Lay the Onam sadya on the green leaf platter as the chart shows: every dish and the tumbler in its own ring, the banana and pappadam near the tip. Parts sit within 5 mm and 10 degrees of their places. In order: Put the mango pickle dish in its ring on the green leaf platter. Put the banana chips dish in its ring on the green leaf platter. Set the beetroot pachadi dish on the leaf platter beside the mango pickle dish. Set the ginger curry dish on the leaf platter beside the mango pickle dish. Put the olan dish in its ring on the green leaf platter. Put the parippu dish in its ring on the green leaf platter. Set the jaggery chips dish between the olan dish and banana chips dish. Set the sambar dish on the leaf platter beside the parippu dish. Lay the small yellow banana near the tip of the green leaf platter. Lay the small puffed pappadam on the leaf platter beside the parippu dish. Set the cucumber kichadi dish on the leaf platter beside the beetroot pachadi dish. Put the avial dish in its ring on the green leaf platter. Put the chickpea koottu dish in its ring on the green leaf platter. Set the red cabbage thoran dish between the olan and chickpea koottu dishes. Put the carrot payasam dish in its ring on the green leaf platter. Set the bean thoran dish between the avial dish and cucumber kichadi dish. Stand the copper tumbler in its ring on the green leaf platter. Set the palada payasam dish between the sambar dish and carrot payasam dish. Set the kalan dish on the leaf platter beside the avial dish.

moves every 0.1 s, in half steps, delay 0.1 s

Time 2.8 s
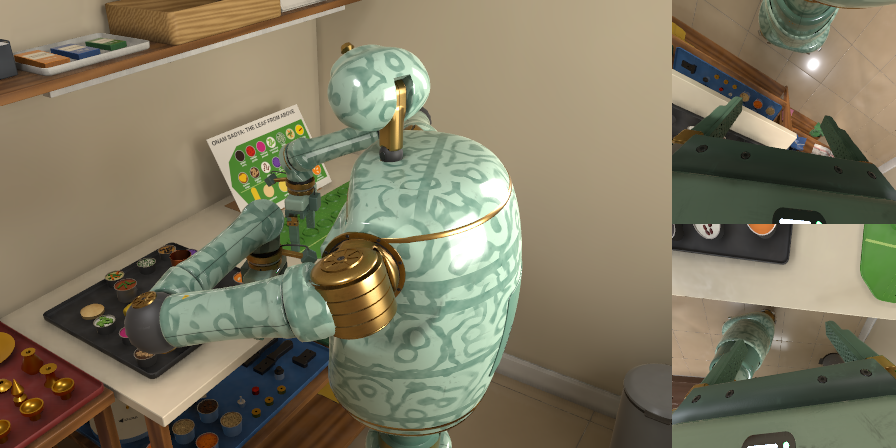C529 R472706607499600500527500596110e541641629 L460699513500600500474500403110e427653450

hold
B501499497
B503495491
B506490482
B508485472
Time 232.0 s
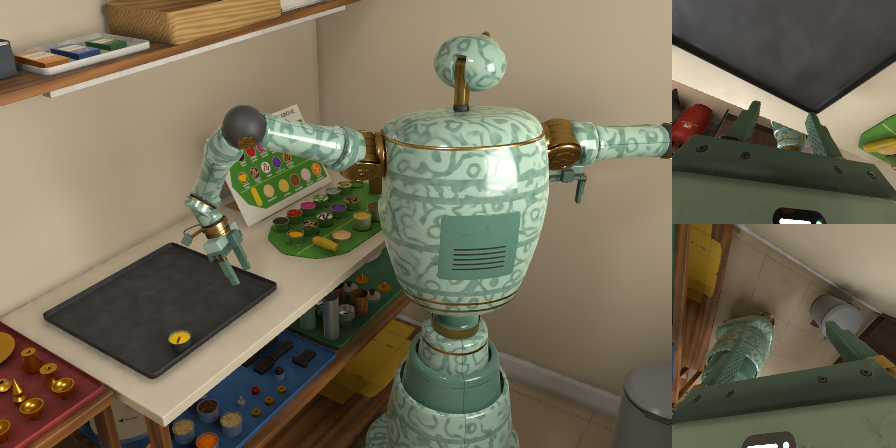C529 R661732698500600500600500508110e706662643 L428732600537593490528499596064e447626580

L436498408495514493500e507560452
L434498409495514493500e504564460
L434498409494514495500e500568470
L437496412494514495500e499568480
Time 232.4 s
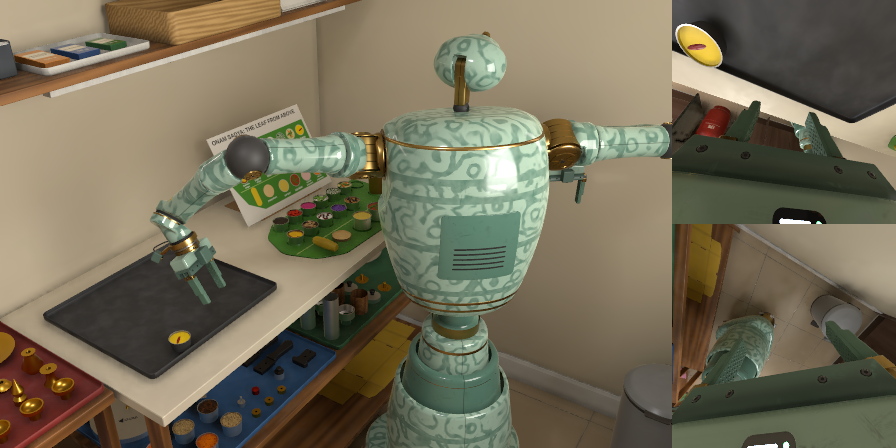C529 R661732697500600500600500508110e706662643 L414732580541590485537498593064e448641570

L439496416496514496500e494574489
L446498426496512496500e493572499
L455498439494510497500e489564509
L466502455494508497500e491552516
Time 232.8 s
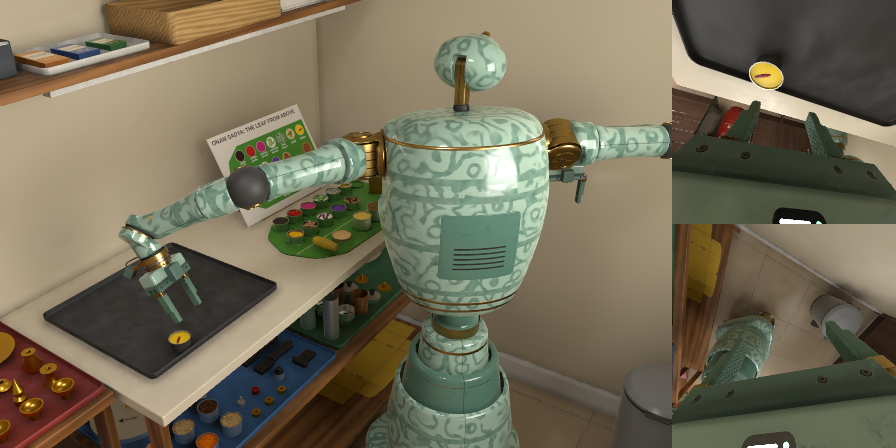C529 R661732697500600500600500508110e706662643 L404732563543588481544498590064e447656570

L475506471496506499500e489538517
L485506484e492522512
L493502493
L496498499
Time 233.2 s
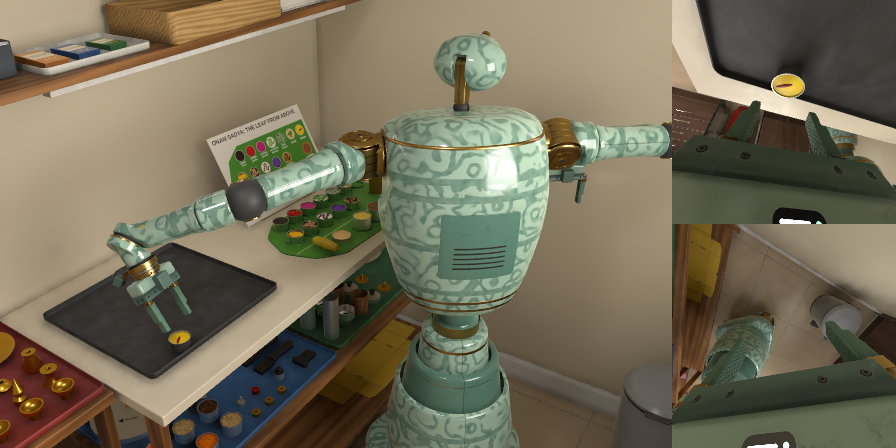C529 R661732697500600500600500508110e706662643 L401734558544587479546498589064e445662572

hold
hold
hold
L500514500e503516500
L503530500e506534500
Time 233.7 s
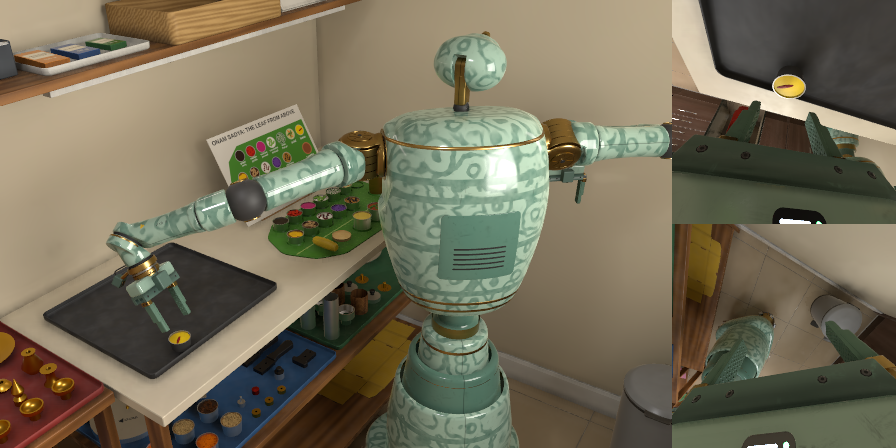C529 R661732697500600500600500508110e706662643 L400734559543587478547499588064e445664572

L503546500e506548503
L501554501499502501500e505550510
L500544503e500540511
L500530500e499528510
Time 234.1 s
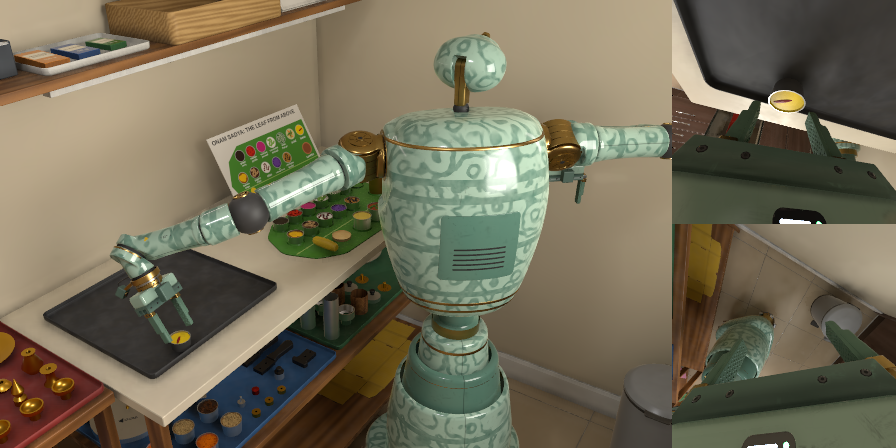C529 R661732698500600501600500508110e706662643 L401745559543587477547500588064e446673574

L499518499e502520507
Le503512503
L500502500
hold
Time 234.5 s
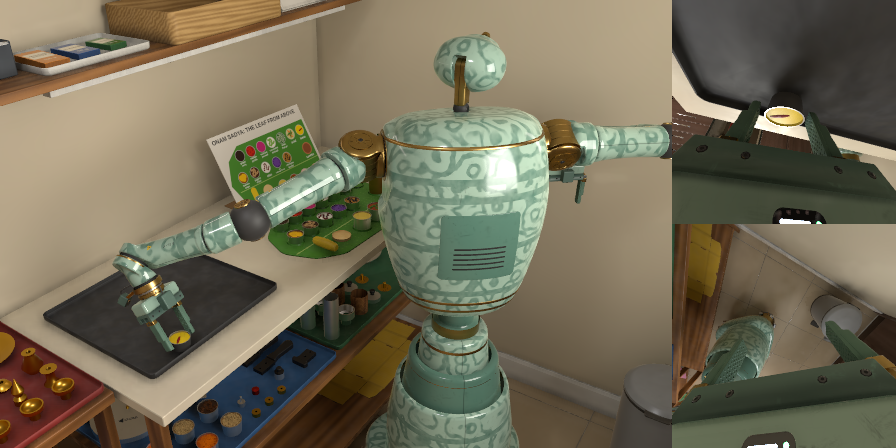C529 R661732698500600500600500508110e706662643 L401748559543587477547500588064e446677575

hold
L500500500500500500481
hold
hold
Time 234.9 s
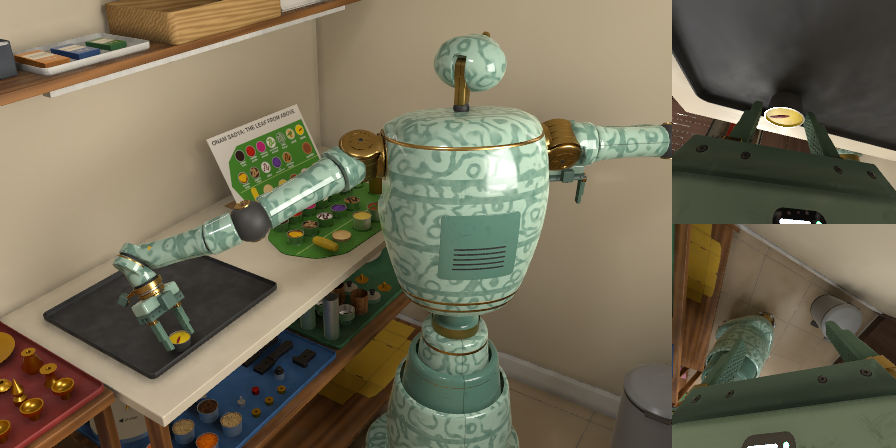C529 R661732697500600500600500508110e706662643 L401748559543587477547500588049e446677575

hold
L500498500500500500493
L500498500500500500504
L500500500
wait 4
L500486500500500500490
L500468500
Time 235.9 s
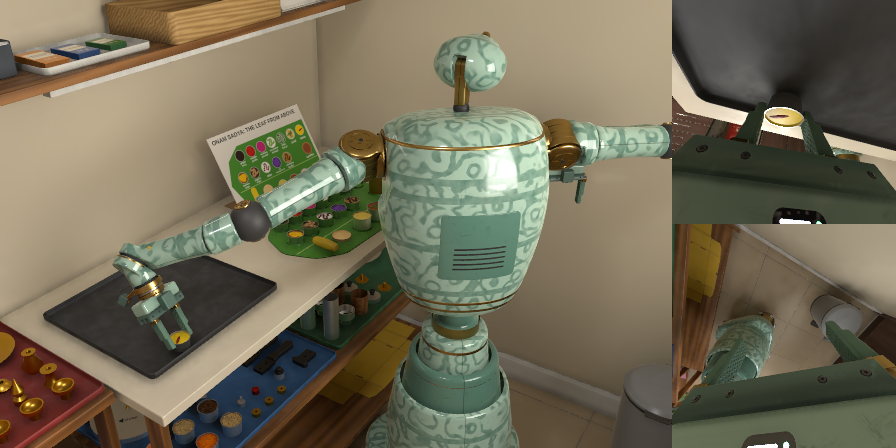C529 R661732697500600500600500508110e706662643 L401748559543587477547500588049e446676575

L503450503500498500500
L507436510
L512438525500496500500
L519448545501490499500
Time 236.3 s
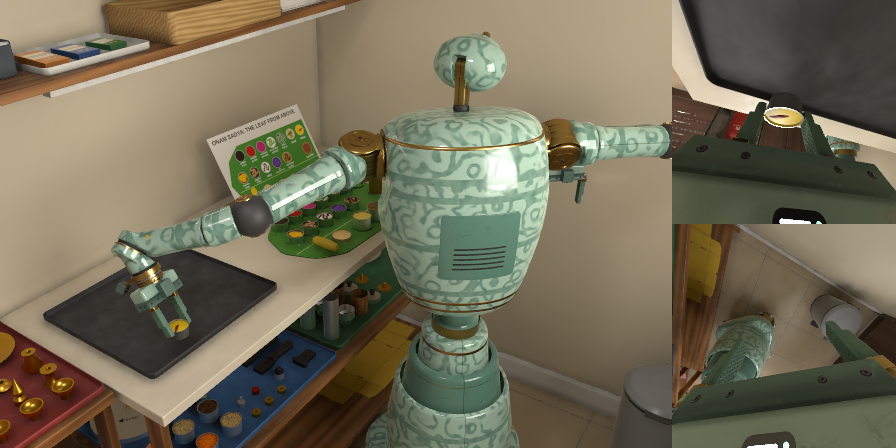C529 R661732697500600500600500508110e706662643 L402736560542588477547500589049e448667569

L527468568501486499500
L536486588500482497500
L542496599500480497500
L543500603501478499500
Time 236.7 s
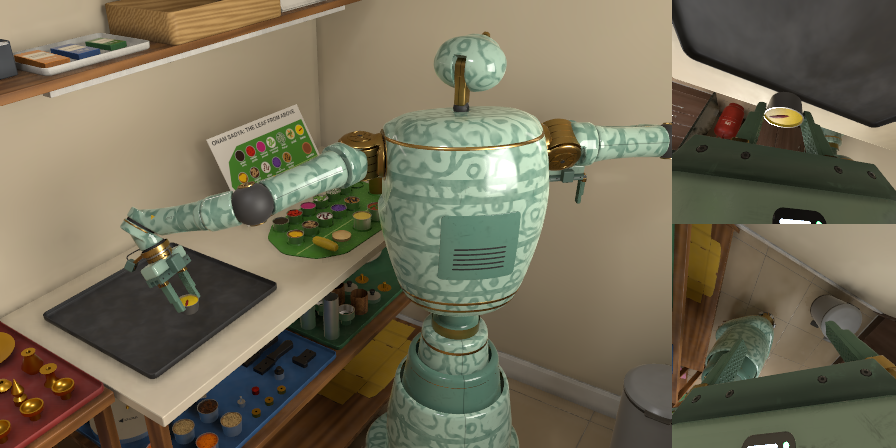C529 R661732697500600500600500508110e706662643 L408730577545588482537501593049e449659567

L542500605503478500500
L542500605501478499500e495492509
L544500606501478499500
L545502607501478499500
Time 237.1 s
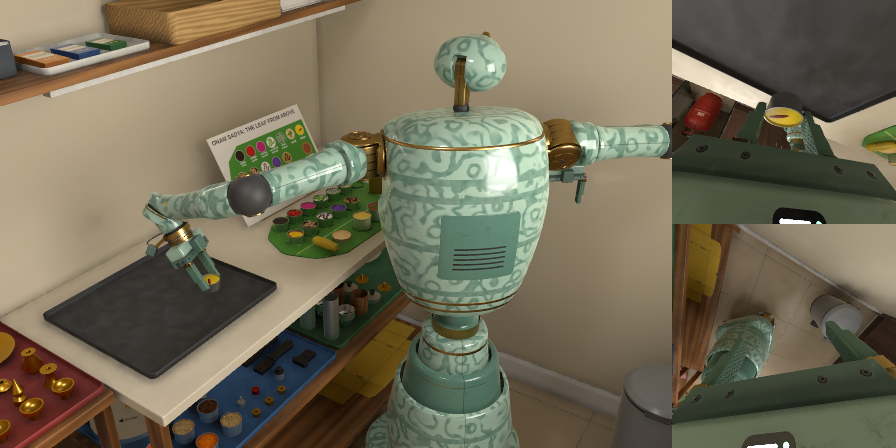C529 R661732697500600500600500508110e706662643 L417730600547588489521500598049e447656569

L545500604501478499500
L545500604501480501500
L545500604501480501500e481506526
L545500604503478500500e479512532
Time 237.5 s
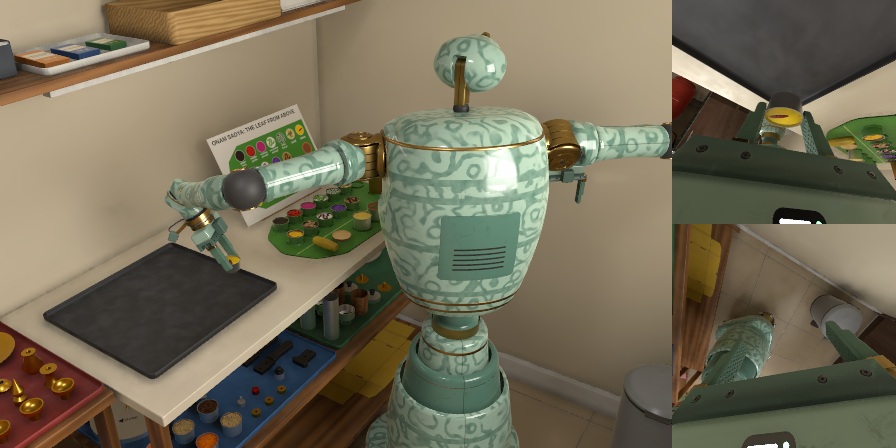C529 R661732697500600500600500508110e706662643 L427730623548588497506501600049e443656574

L545500604503478500500e477508536
L546500606500478500500e476508541
L546500606500478500500
L548500604503478500500
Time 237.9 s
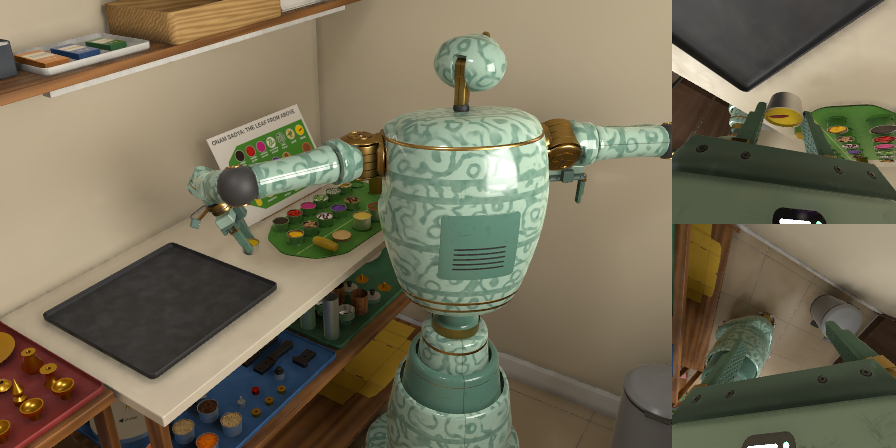C529 R661732697500600500600500508110e706662643 L437730645548588504490501599049e438657583

L548500602503478500500
L548498604501478501500
L548498604501480501500
L549500603501480501500
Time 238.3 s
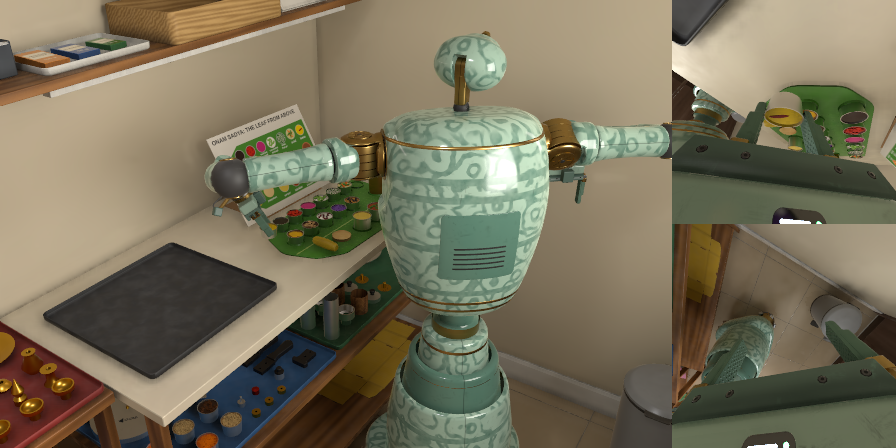C529 R661732697500600500600500508110e706662643 L449730671547588513473501596049e433657597

L549500603501478501500
L549498603503478500500
L550498601503478500500
L550500601501478501500
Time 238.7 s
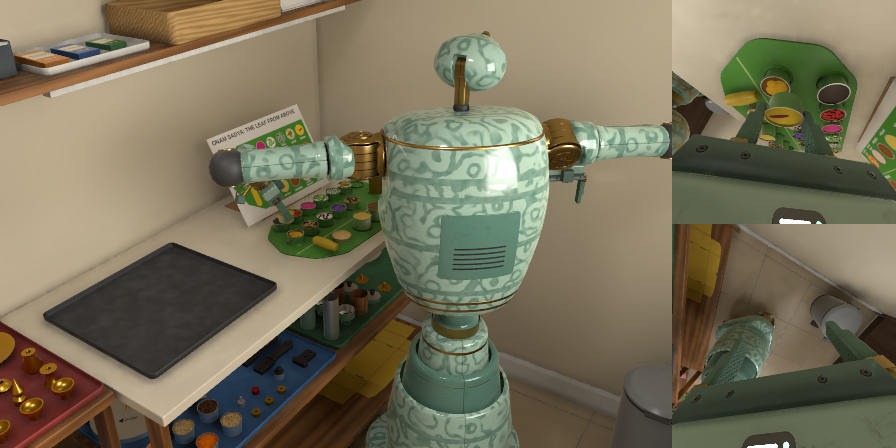C529 R661732697500600500600500508110e706662643 L458730690544588519460501591049e430658614

L550498601501478501500
L552498603501478501500
L552498603501478501500e513498591
L552498600503480500500
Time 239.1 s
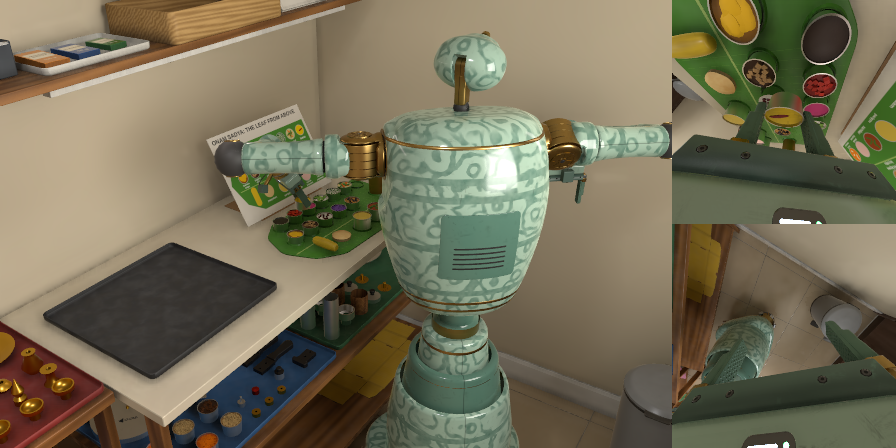C529 R661732698500600500600500508110e706662643 L470730712541588525446501584049e432660634

L552496600503480503500
L553498599503478503500
L553498601501478501500
L553498601501478501500
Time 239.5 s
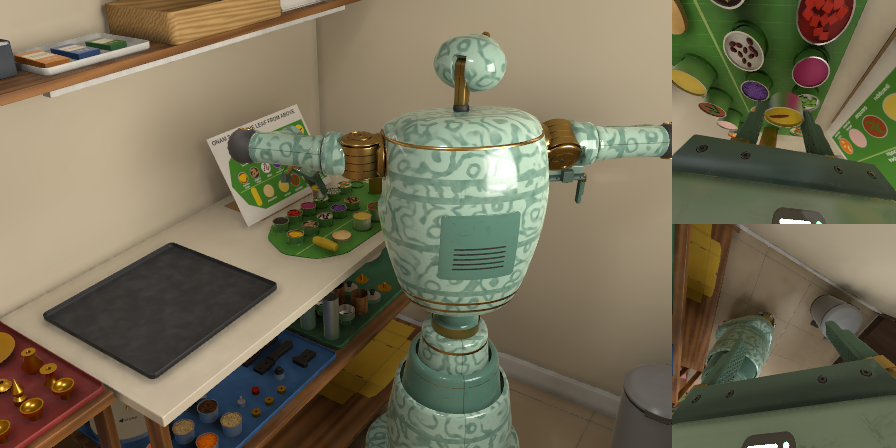C529 R661732698500600500600500508110e706662643 L481730733536588531433501574049e440660654

L555498600503478503500e557496588
L556496598504478501500e562494583
L556496598504478501500e571496579
L555496597501480501500
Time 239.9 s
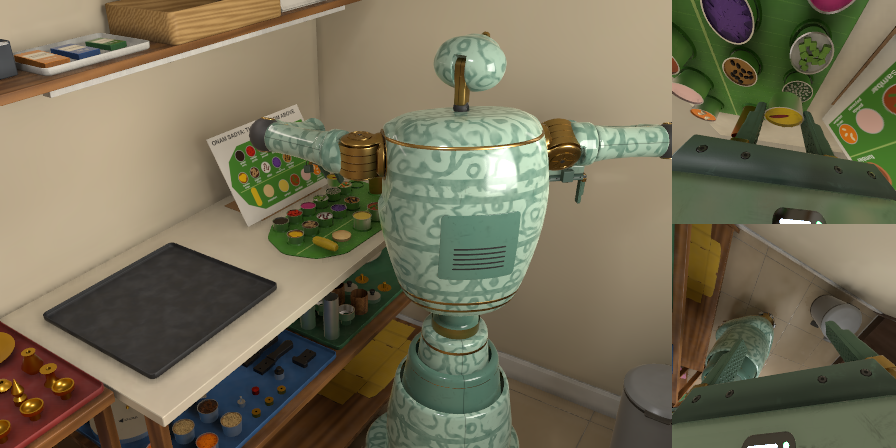C529 R661732698500600500600500508110e706662643 L493730755531588537422501563049e454660673

L551496592501480501500
L548498583503480503500
L541500571504484501500
L532504554503488500500
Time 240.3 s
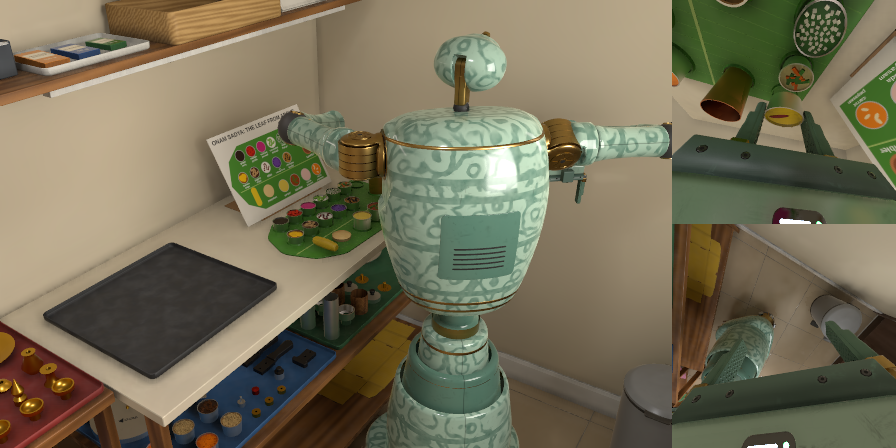C529 R661732698500600500600500508110e706662643 L505730774525588540414501551049e472663686

L518510536501492501500
L509514519
L503508508
hold
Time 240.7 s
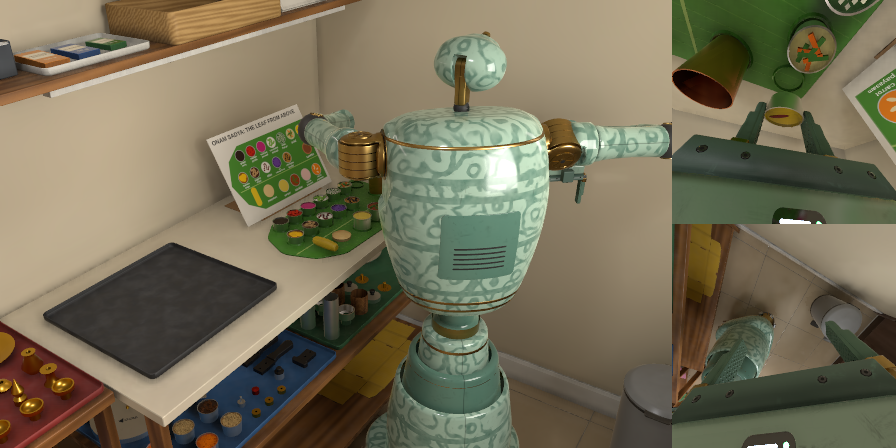C529 R661732698500600500600500508110e706662643 L509733780523588542412500547049e479666689

hold
hold
hold
L499510499
L497524497
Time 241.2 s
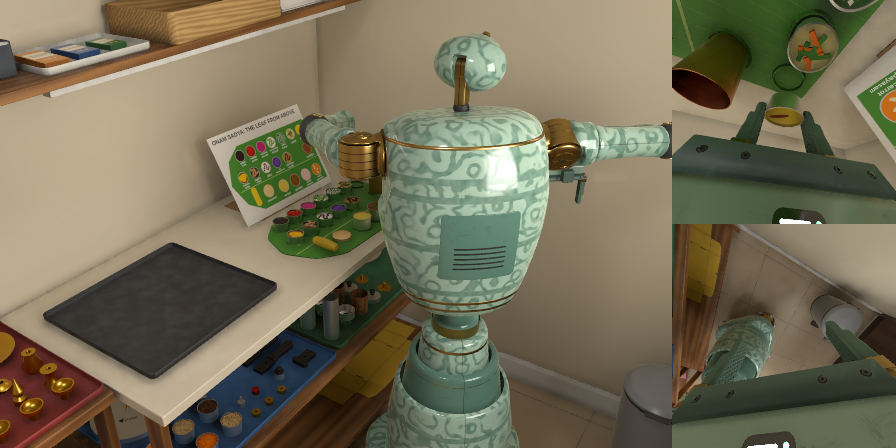C529 R661732698500600500600500508110e706662643 L508733780523588542412500547049e480667689

L497538497
L500544497
L500538497
L499526499
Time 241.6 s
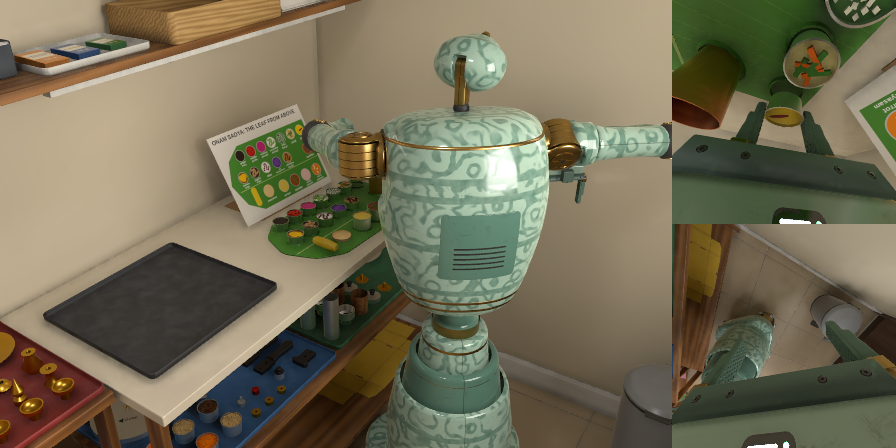C529 R661732698500600500600500508110e706662643 L508742780523588542412500547049e482673689

L500514500
L501506499500498500515
L501502499
hold
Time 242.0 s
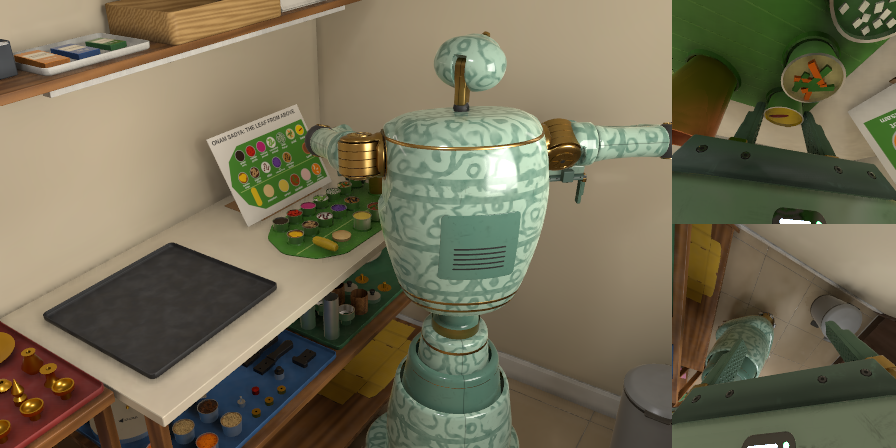C529 R661732698500600500600500508110e706662643 L508745780522588542412500547064e483674689

hold
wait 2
L499486499
L499472499e486476501
L499454499e483464501
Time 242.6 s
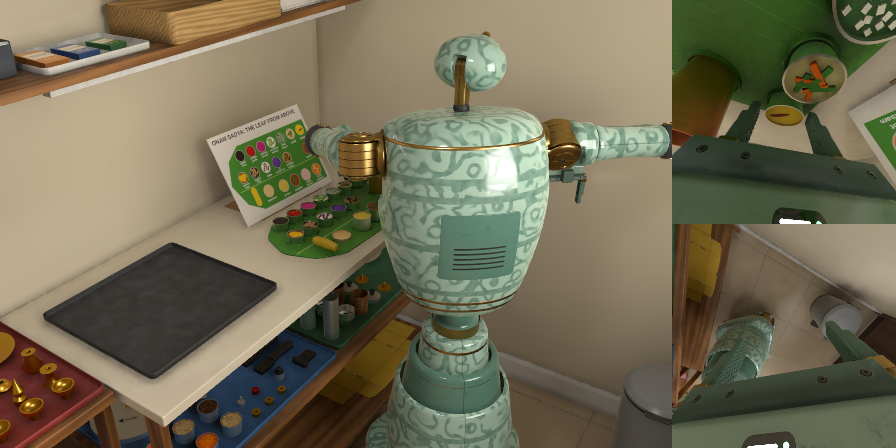C529 R661732698500600500600500508110e706662643 L508743780522588542411500547064e482672689

L500436497500500500540e479456499
L504422487494500503540
L508418474489500506529
L511428461483500509500
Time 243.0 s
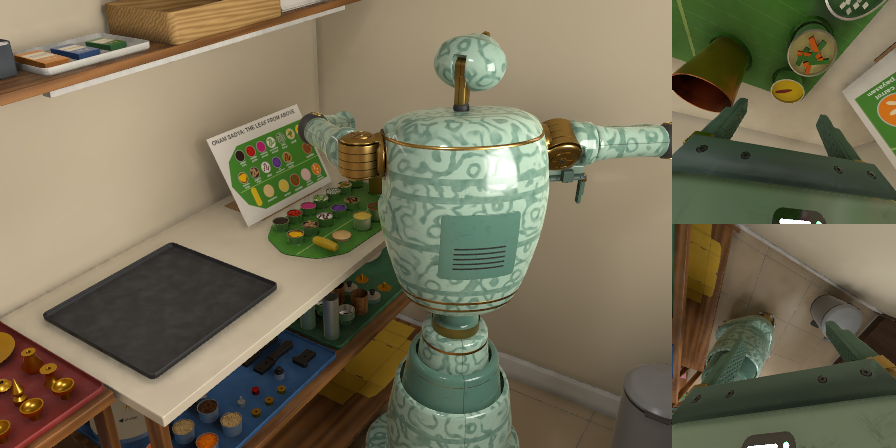C529 R661732698500600500600500508110e706662643 L509729778521589540411500546104e477660689

L515444448478500512500
L520452437472500515500
L524454430469502515500e516444504
L523456431469502515500
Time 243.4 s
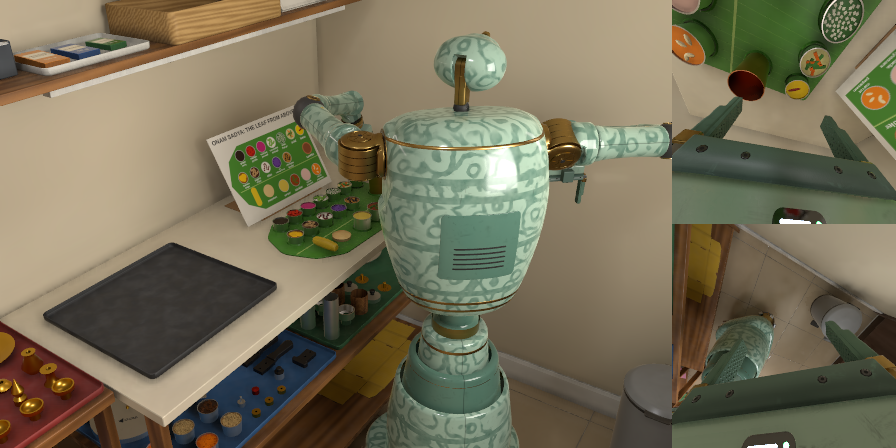C529 R661732698500600500600500508110e706662643 L513717766512596524411499547110e477648689

L519460438472500515500
L515466448476500511500
L513472457481500509500
L510482468485500508500
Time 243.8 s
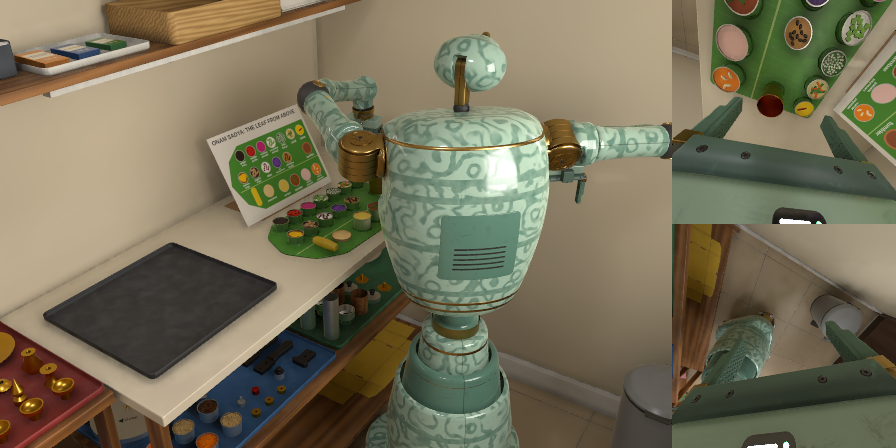C529 R661732698500600500600500508110e706662643 L517709754503600507412500547110e480641689

L508488480490500505500
L504492490494500503500
L501496496
hold
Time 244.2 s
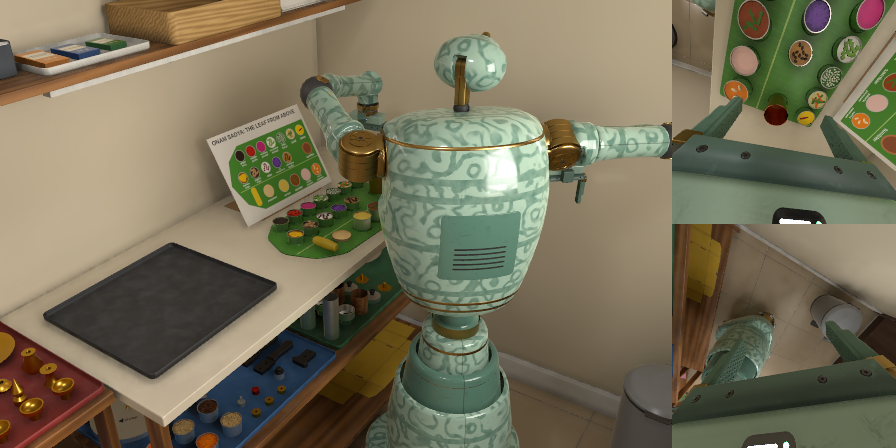C529 R661732698500600500600500508110e706662643 L518706750500600501412500547110e482639689

hold
hold
hold
hold
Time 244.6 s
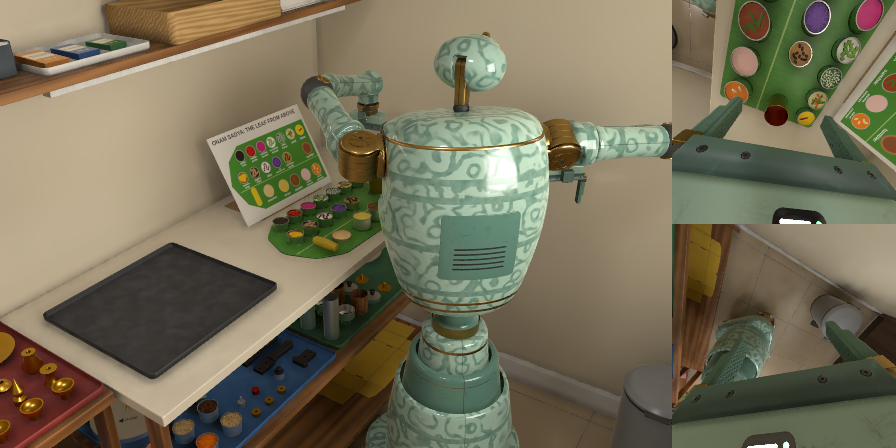C529 R661732698500600500600500508110e706662643 L518707750500600500412500547110e482639689

hold
hold
hold
hold
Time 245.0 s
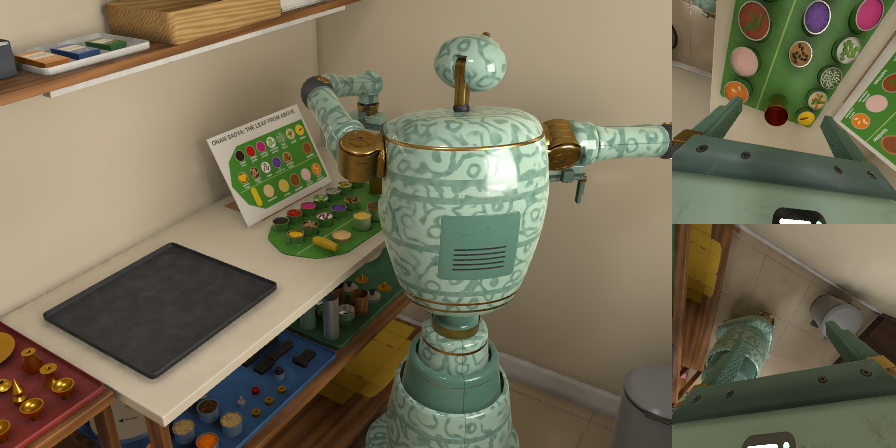C529 R661732698500600500600500508110e706662643 L518707750500600500412500547110e482639689

done
